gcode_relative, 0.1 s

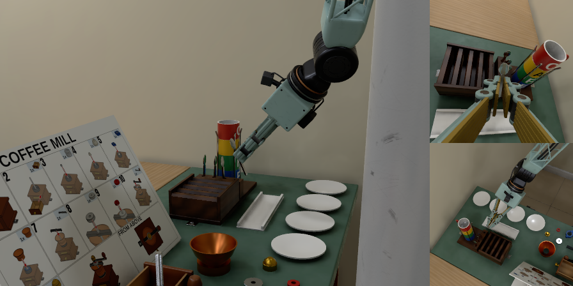R 920 312 144, 43 54 -72, 89 -39 24, 6. Base. Camera -204 278 454, 96 9 -25, 9 -100 -1

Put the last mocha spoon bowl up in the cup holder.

G91 G1 X6.9 Y1.4 Z0.4 A3.7 B1.0 C1.7 S0.0
